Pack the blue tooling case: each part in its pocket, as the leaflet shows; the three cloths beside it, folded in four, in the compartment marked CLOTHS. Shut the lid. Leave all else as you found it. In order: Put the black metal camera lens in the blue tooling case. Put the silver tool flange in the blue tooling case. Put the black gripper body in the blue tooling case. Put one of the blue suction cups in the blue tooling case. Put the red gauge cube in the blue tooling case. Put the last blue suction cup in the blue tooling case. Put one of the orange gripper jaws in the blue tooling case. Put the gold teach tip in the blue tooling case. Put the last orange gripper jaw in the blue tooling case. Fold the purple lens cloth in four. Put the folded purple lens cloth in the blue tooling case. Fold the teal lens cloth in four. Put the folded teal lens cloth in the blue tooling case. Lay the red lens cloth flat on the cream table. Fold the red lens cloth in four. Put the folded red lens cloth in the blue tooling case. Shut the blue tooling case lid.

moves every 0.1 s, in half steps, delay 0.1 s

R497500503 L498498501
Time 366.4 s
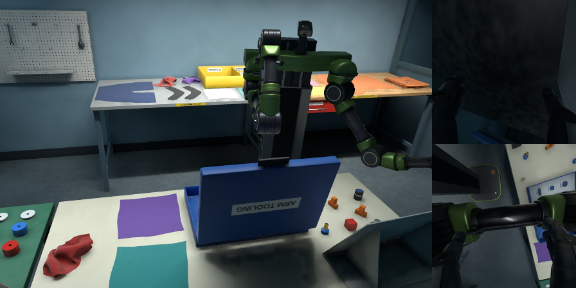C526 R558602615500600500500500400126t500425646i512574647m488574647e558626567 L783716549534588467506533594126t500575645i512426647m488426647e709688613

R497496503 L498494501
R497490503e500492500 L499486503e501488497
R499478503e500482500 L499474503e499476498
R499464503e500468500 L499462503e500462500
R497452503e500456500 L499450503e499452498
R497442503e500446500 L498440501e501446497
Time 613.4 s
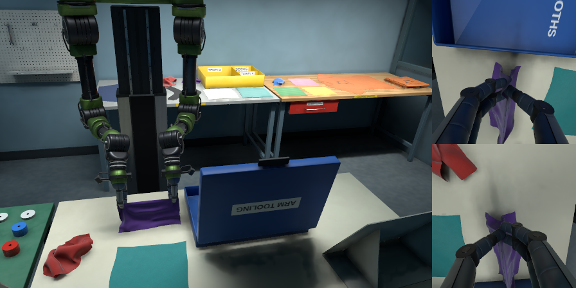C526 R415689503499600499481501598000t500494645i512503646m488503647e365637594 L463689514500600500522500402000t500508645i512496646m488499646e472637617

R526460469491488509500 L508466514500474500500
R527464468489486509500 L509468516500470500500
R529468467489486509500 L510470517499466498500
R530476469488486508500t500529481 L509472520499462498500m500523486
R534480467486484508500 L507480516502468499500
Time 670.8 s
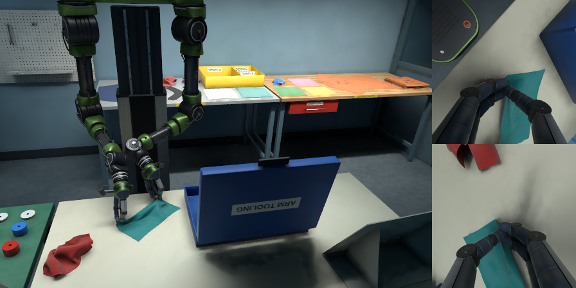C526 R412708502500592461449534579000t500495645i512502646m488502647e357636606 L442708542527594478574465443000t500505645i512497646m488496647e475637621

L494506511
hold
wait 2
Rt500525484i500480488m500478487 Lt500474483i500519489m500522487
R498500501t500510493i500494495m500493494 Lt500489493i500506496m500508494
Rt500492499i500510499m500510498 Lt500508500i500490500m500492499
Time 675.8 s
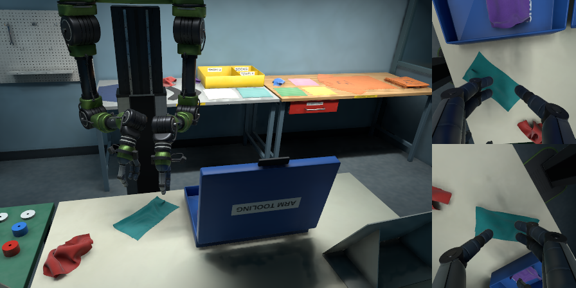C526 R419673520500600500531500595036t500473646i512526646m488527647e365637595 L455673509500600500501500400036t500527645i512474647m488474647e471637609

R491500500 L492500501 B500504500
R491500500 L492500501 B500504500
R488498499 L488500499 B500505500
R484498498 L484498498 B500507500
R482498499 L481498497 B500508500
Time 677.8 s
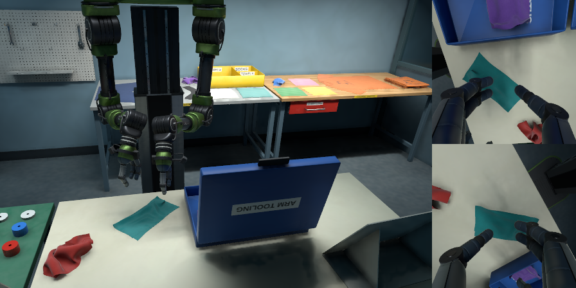C526 R420673520500600500531500595036t500473646i512526646m488527647e381637608 L456673509501600500501500400036t500527645i512474647m488474647e486635605

R459500492 L459498492 B500517500
R457500493 L460500494 B500517500
R457498493 L457498493 B500518500
R457498493 L457498493 B499518500
R457498493 L457498493 B499518500
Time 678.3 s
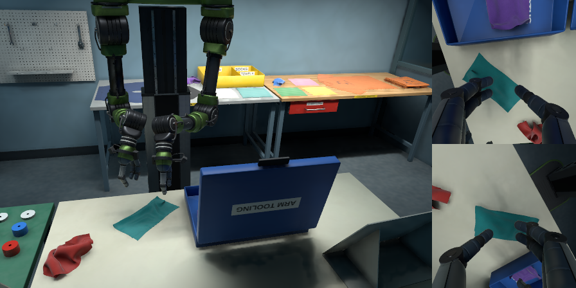C526 R420673520500600500531500595036t500473646i512526646m488527647e392636614 L456673509501600500501500400036t500527645i512474647m488474647e493634603

R458498495 L457498493 B500517500
R458498495 L457498493 B500517500
R458498490 L457500493 B500517501
R458500490 L459500492 B500517501
R460498494 L460498494 B500517500
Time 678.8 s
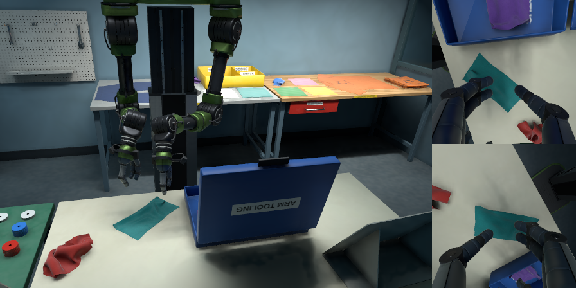C526 R420673520500600500531500595036t500473646i512526646m488527647e400636617 L456673509501600500502500400036t500527645i512474647m488474647e497632601

R460498494 L462498493 B500517500
R463498495 L460498494 B500516500
R463500495 L463498495 B500516500
R464500494 L464498492 B500515500
R464498494 L464498494 B500515500
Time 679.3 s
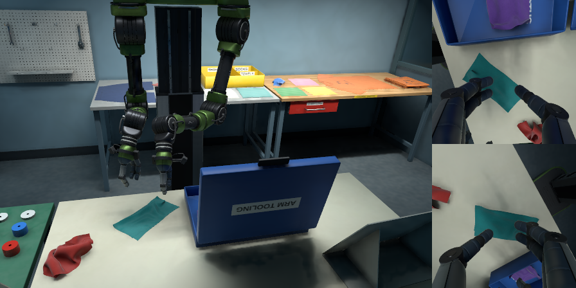C526 R421673520500600500531500595036t500473646i512526646m488527647e410636619 L456673509501600500502500400036t500527645i512474647m488474647e501630599

R466498493 L466498493 B500514500
R467498495 L467498495 B499513500
R470498496 L470498496 B499512500
R472498495 L471498498 B500512500
R472498495 L472500497 B500512500
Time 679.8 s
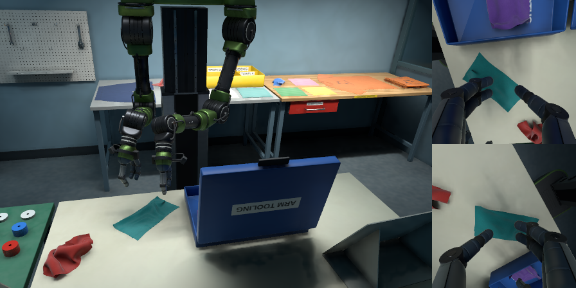C526 R420673520500600500531500595036t500473646i512526646m488527647e418636621 L456673509501600500502500400036t500527645i512474647m488474647e504628597

R476498495 L476500495 B500511500
R479498496 L479498496 B500509500
R479498498 L479498498 B500508500
R481500497 L481498497 B500508500
R482500499 L481498497 B500507500
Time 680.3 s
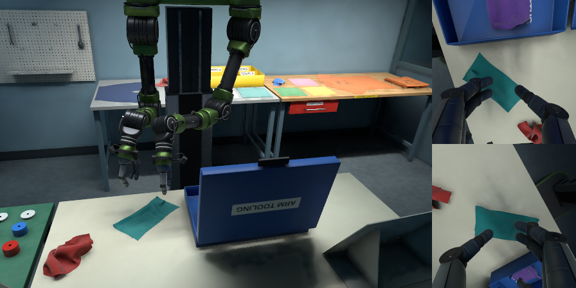C526 R420673520500600500531500595036t500473646i512526646m488527647e425637621 L456673509501600500502500400036t500527645i512474647m488474647e506626596

R487498499 L487498499 B500506500
R489498500 L489498500 B500505500
R491498500 L491498500 B500504500
R494498501 B500503500
L496498502
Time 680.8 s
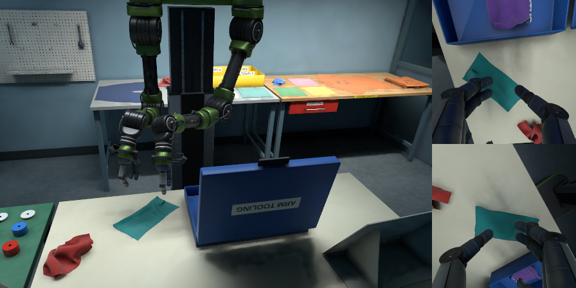C526 R420673520500600500531500595036t500473646i512526646m488527647e428637621 L456673509501600500502500400036t500527645i512474647m488474647e507625595

R498498501
L499498503
hold
hold
hold
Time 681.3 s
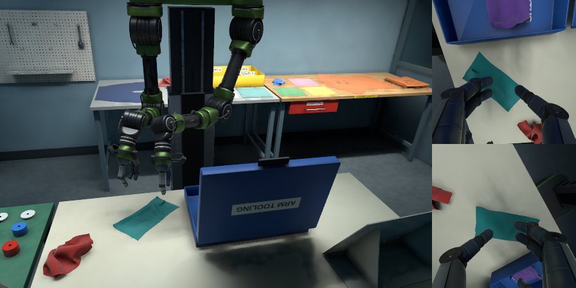C526 R420673519500600500531500595036t500473646i512526646m488527647e429637621 L455673509501600500502500400036t500527645i512474647m488474647e507624595

R503504503500502500500t500502500i500498500m500497499 L499504503500504500500t500498500i500502500m500502500
R506514504t500504499m500496499 L495514502500510500500t500496499i500503499m500503499
R511528504499506498500t500502500m500498500 L488528503500518500500t500499500i500502500m500502500
R513542505499508498500 L483542501500524500500t500495499i500505499m500504499
R518556507499512498500 L477556502500534500500t500501500i500500501m500500501
R521566508499514498500 L472566501499540503500
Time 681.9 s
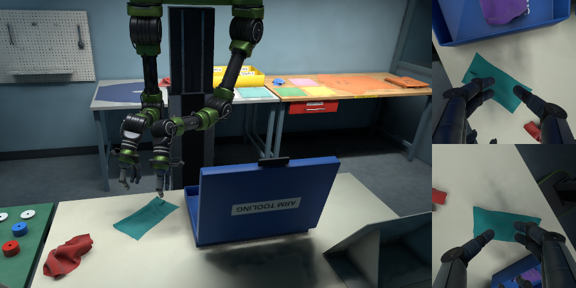C526 R421678520501600500535500594032t500475645i512524646m488524647e429637622 L453678509501600500491500400028t500523645i512478646m488477646e507624595

R525570506497516499500 L470572502499544503500t500502501
R525572506497516497500 L471574504499544503500
R522576505498514496500 L473576503501540502500
R518578507498512496500 L475576502501536502500
R513572505499508498500 L483568501500524500500
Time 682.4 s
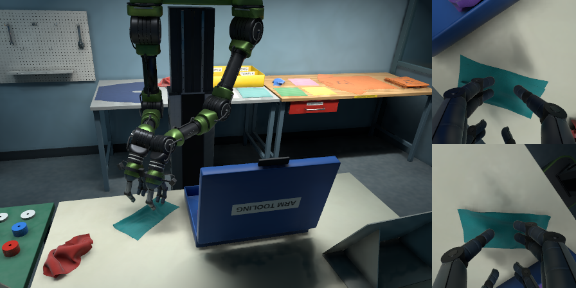C526 R426694521503600499545500589032t500475646i512524646m488524647e428636624 L447694509501600501461501408032t500525646i512476647m488476647e505623593

R509562505500506500500 L492560501500514500500
R505552502 L497550503
R503544503502500499500 L500546504
R503536501 L501536502
R501526502 L501528502
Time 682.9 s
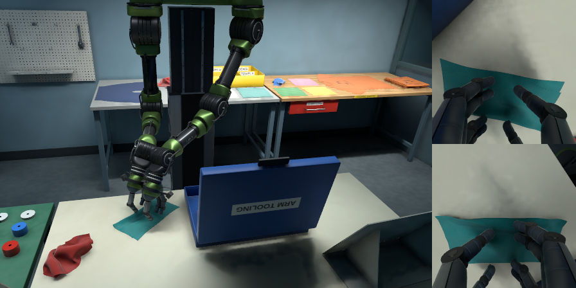C526 R427706521503600500547499588032t500475646i512524646m488524647e427636622 L445706509501600501453501412032t500525646i512476647m488476647e502618588

R501520502 L501520502
R501516502 L502516504
L502508504500502500500
L502504504
Rt500499500 Lt500501500i500500499
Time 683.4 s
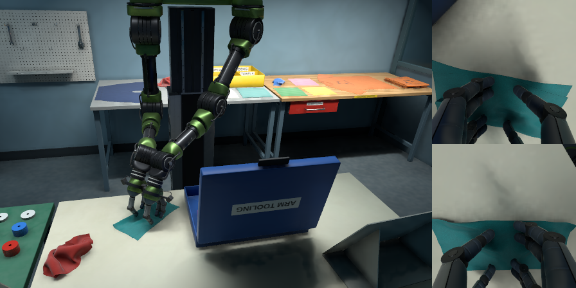C526 R427710521503600499547499588032t500476645i512524646m488524647e427636621 L445710509501600501453501412031t500524645i512476647m488476647e500616585

hold
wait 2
Rt500504500i500495500m500494499 Lt500496500i500504500m500506499
hold
Rm500495500
Rt500504500i500495500m500496500 Lt500496500i500504500m500505500
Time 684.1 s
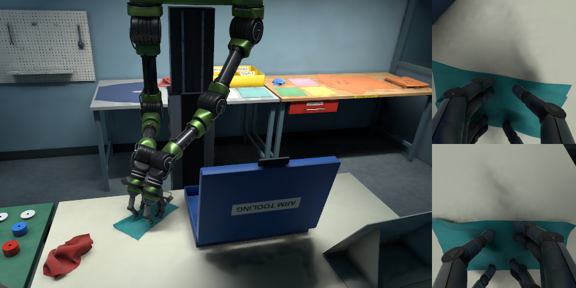C526 R427710521503600499547499588026t500478645i512521646m488520646e427637621 L444710508500600501452501412026t500522645i512478646m488479646e499615585

Rm500496500 Lt500496500i500504500m500504500
Rt500504500i500495500m500495500 Li500504500m500504500
Rt500504500i500495500m500496500 Lt500496500i500504500m500504500
Ri500495500m500496500 Li500504500m500504500
Rt500504500i500495500m500495500 Lt500496500i500504500m500504500
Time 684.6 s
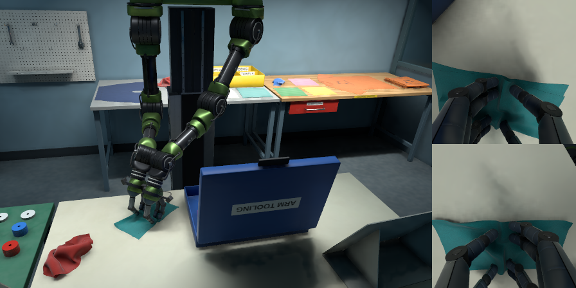C526 R427710521503600499547499588016t500482645i512516646m488514646e427637621 L444710508500600501452501412016t500517645i512483646m488485646e499615585

Ri500495500 Lt500496500i500504500m500505500
Rt500504500i500495500m500495500 Li500504500
Rt500504500i500495500m500495500 Lt500496500i500504500m500505500
Ri500495500m500495500 Li500504500m500505500
Rt500504500i500495500m500494500 Lt500496500i500504500m500505500
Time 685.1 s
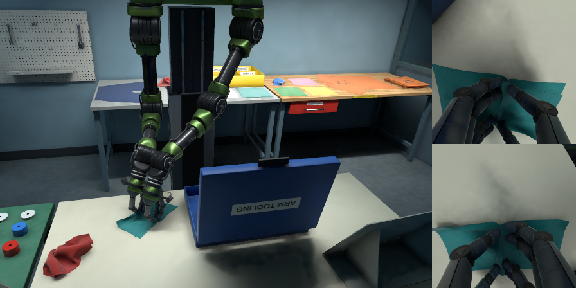C526 R427710521504600499547499588006t500487645i512510647m488509647e427637621 L444710508500600501452501412005t500512645i512489646m488491647e499615585

Rt500505500i500494500m500494499 Lt500496500i500505500m500506499
Rt500501500i500494500m500493499 Lt500496500i500505500m500506499
Rt500499500i500494499m500494499 Lt500498500i500505500m500506500
Rt500507497i500494497m500494497 Lt500500499i500506500
Rt500519491i500486493m500486492 Lt500498499i500502499m500502499
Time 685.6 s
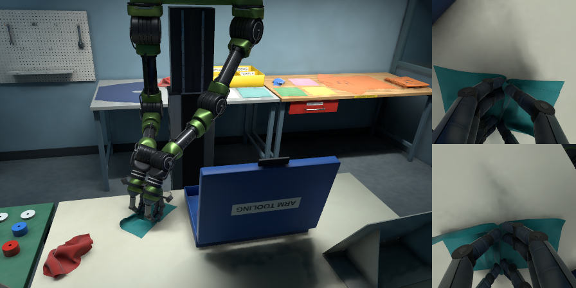C526 R427710521504600500547499588000t500488646i512505647m488503648e427637621 L444710509500600501452501412000t500511646i512492648m488496648e499615585

Rt500528484i500479488m500479487 Lt500486494i500511495m500510495
Rt500529482i500477487m500477486 Lt500475487i500518490m500518490
Lt500468480i500525486m500524485
Rm500478487 Lt500470481
Li500523487
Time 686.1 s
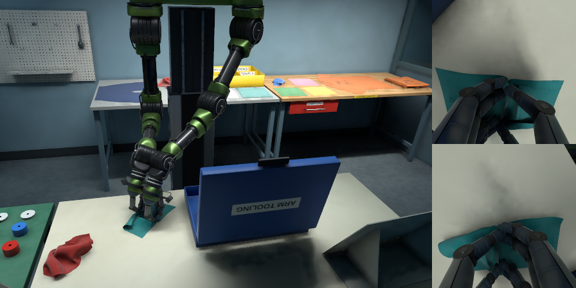C526 R427710521504600500547499588000t500492644i512503646m488502646e427637621 L444710508500600501452501412000t500509645i512495646m488497646e499615585

hold
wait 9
R501494506 L505494502
R501484506 L505484502
R500474504 L505474502
R500466504498500501500 L503466503498498501500
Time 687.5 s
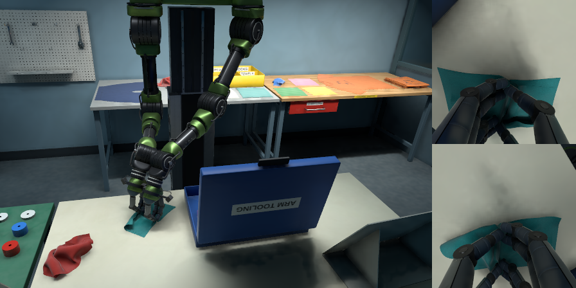C526 R427709521504600499547499588000t500492644i512503646m488502646e427637621 L444709509501600501452501412000t500509645i512498645m488497646e500616586

R500462504 L505462502
R501458506 L506458504
R500456504 L505456502
R500454504500498500500 L506454504500496500500
R501452502500496500500 L508450503500494500500
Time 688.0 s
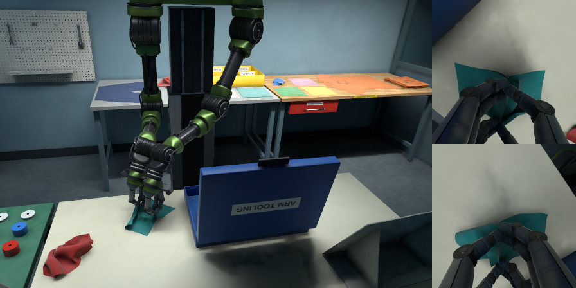C526 R427701521504600498547500588000t500492644i512503646m488501646e427636623 L444701509500600500453500412000t500509645i512498645m488497646e503620590

R503448501500494500500 L511448506500490500500
R503444501500492500500 L512444508499488498500
R503442501500490500500 L515442509499486498500m500523486
R503440501500490500500 L515442509500484500500
R504440500500490500500 L515440509500484500500
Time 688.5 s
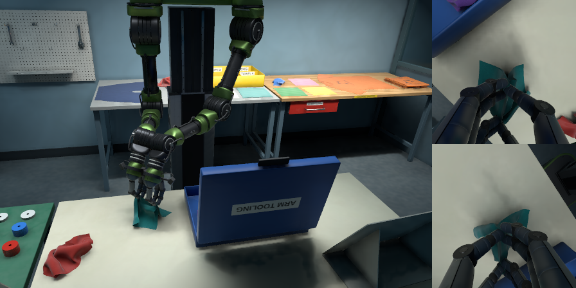C526 R428690520504600498542500591000t500492644i512503646m488502646e427636624 L446690510500600500460500408000t500509645i512498645m488497646e506623594

R504440500500490500500 L515442509500484500500
R502442499500490500500 L515442509499484498500
R502450499500492500500 L512450508499486498500
R501460502500494500500 L512460508501490497500
R501474502500496500500 L510474507502494499500
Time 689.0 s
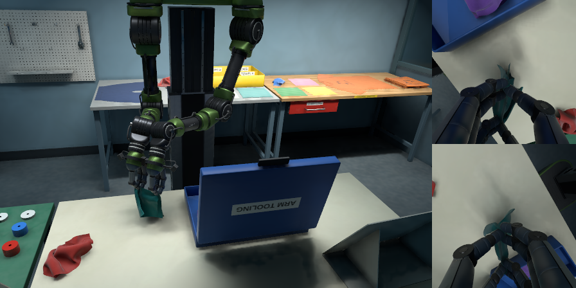C526 R429679519505600498536500593000t500492644i512502645m488502646e427636622 L448678511499600499470499405000t500509645i512498645m488497646e507625596

L508486503
hold
L507498501499498498500
hold
hold
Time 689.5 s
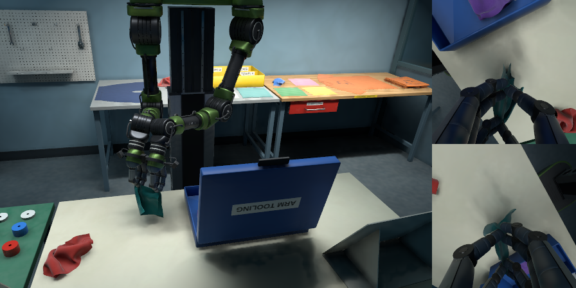C526 R429676519505600498535500594000t500492644i512502645m488502646e428636622 L448676512500600500471500404000t500509645i512498645m488497646e507625596

hold
hold
hold
hold
hold
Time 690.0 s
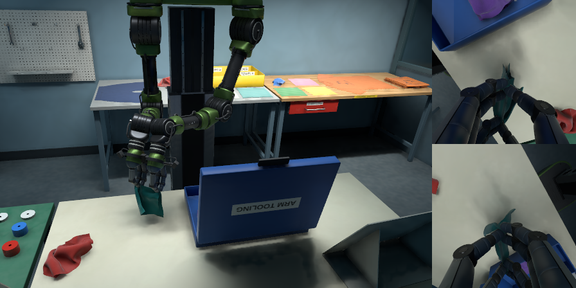C526 R429676519505600498535500594000t500492644i512502645m488502646e428636622 L449676512500600500472500404000t500509645i512498645m488497646e507625597

hold
hold
hold
hold
hold
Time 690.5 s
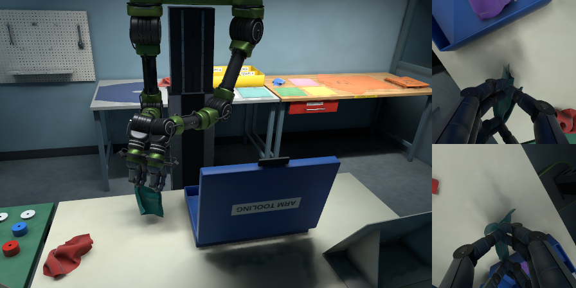C526 R429676519505600498535500594000t500492644i512502645m488502646e428636622 L449676512500600500472500404000t500509645i512498645m488497646e507625597

hold
R501496506499500498500 L506496504498500496500
R505496506499500492500 L509492505499498492500
R510494507496502486500 L512484508496498486500
R514494507495502480500 L516478511495498478500
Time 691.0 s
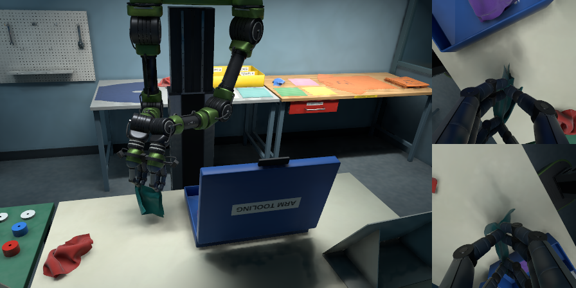C526 R430676520508600498535499594000t500492644i512502645m488502646e428636622 L449676512502600499472500404000t500509645i512498645m488497646e507625597

R519492509494504472500 L519472513491498471500
R525490511492504467500 L521466517491498465500
R527490512492504462500 L523464518490498463500
R530490513491504460500 L523462518489498461500
R532490512490504458500 L523462518488498459500
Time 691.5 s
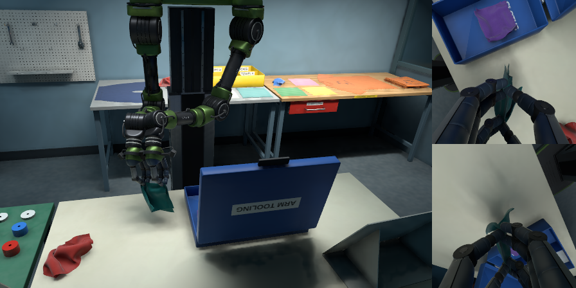C526 R435675521529595493537496593000t500492644i512503646m488501646e429636626 L453670514524597493473500404000t500509644i512498645m488497646e504624598

R532492512490504458500 L523462518488498459500
R531490510491504460500 L523464518488498459500
R529492511491504460500 L523464518489498461500
R526492510493504464500 L521468517491498465500
R522494510493504470500 L519472513491498471500
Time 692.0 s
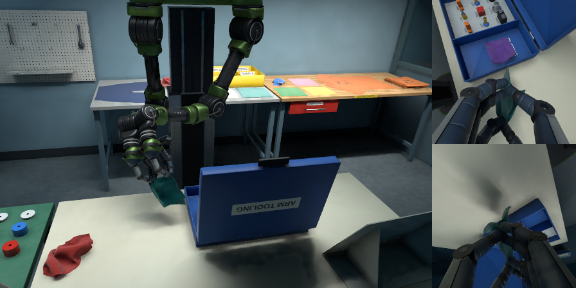C526 R442673522555582486537491592000t500492644i512503646m488501645e432635631 L458662518551585486474500403000t500509644i512498645m488497646e499623600

R517494508495502478500 L516478511494498476500i500519489
R512496508497502484500 L512484508495498485500
R507498506 L509490505498498490500
hold
hold
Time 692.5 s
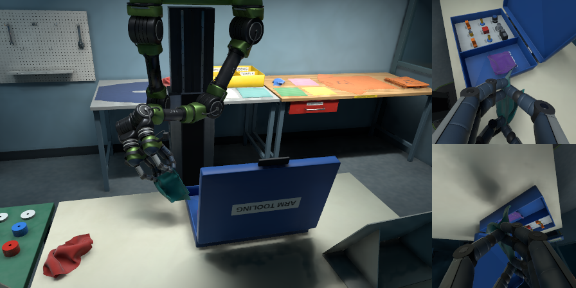C526 R445672523565574482537489592000t500492644i512503646m488501645e433634633 L461658519562577484475500403000t500509644i512498645m488497646e497622600

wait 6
Rt500523486i500483490m500483490
Rt500509495i500496496m500497496
Rt500494500i500510500m500512500
Rt500489502i500514501m500515501
Rt500487503i500514502m500514501
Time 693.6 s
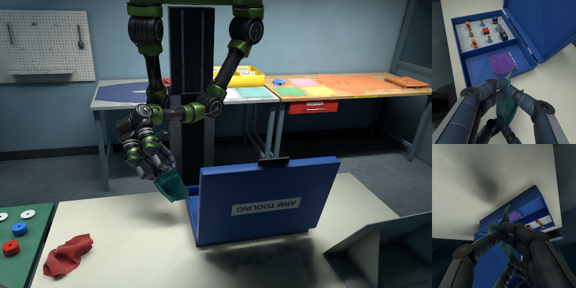C526 R445672523566573482537489592000t500492643i512506645m488506645e433634634 L461658519562576484475500403000t500509644i512498645m488497646e497622600

Rt500492502i500508501m500508501
Rt500498500i500503500
Rm500500501
Rt500501500i500499500m500499500
hold
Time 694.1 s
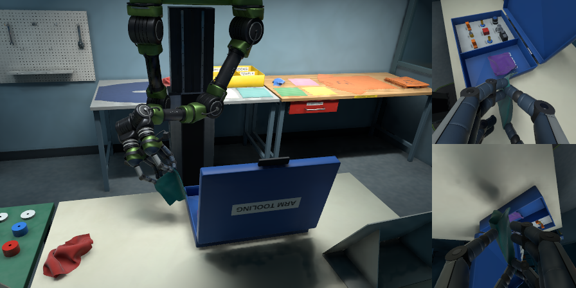C526 R445672523566573483537489592020t500481645i512518646m488518647e433634634 L461658519562577484475500403000t500509644i512498645m488497646e497622600

hold
hold
hold
hold
hold
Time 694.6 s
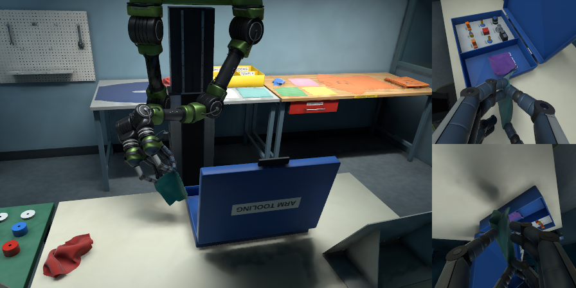C526 R445672523566573482537489592019t500482645i512517646m488517646e433634634 L461658519562577484475500403000t500509644i512498645m488497646e497622600

hold
R503498503
hold
hold
hold
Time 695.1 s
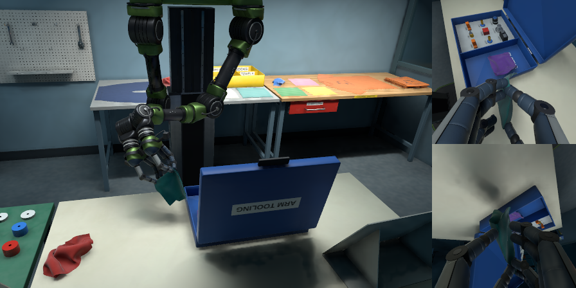C526 R445672523566573482537489592019t500482645i512517646m488517646e433634634 L461658519562577484475500403000t500509644i512498645m488497646e497622600

hold
hold
hold
hold
hold
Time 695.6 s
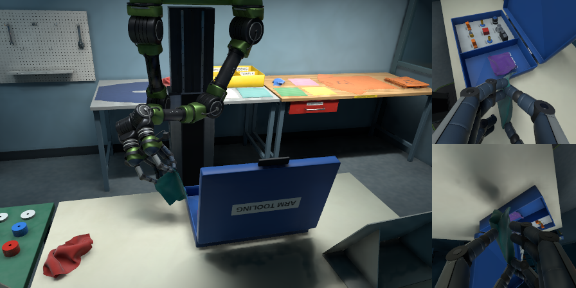C526 R445672523566573482537489592019t500482645i512517646m488517646e433634634 L461658519562577484475500403000t500509644i512498645m488497646e497622600

hold
hold
R504502500
R508506499
R511510495
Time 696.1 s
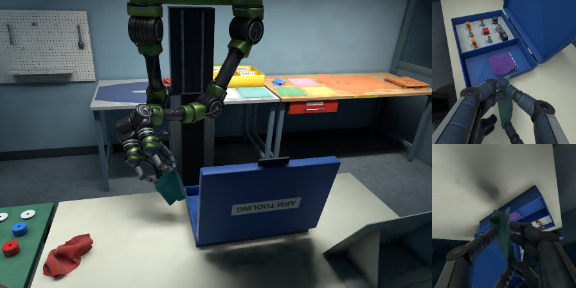C526 R445672523566573482537489592019t500482645i512517646m488517646e433634634 L461658519562577484475500403000t500509644i512498645m488497646e497622600

R511510495
R511510495
R509508496
R508506499
hold
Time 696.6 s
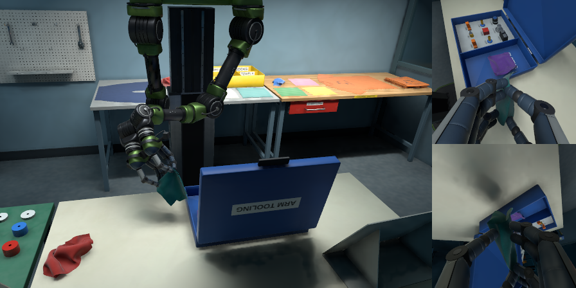C526 R447675522566573482537489592019t500482645i512517646m488517646e432634633 L461658519562577484475500403000t500509644i512498645m488497646e497622600

hold
hold
hold
Rt500505500i500495500m500495500
hold
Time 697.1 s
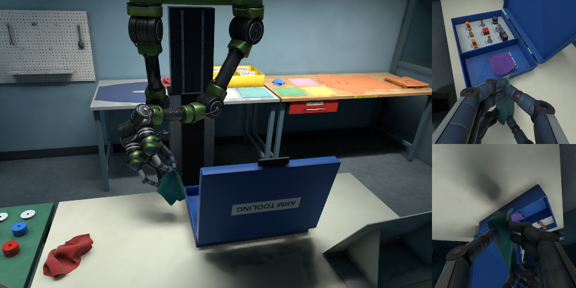C526 R448675522566573482537489592018t500482645i512517647m488517646e432634633 L461658519562577484475500403000t500509644i512498645m488497646e497622600

Rt500505500i500495500m500495500
Rt500505500i500495500m500495500
Rt500505500i500495500m500495500
Rt500505500i500495500m500495500
Rt500505500i500495500m500495500
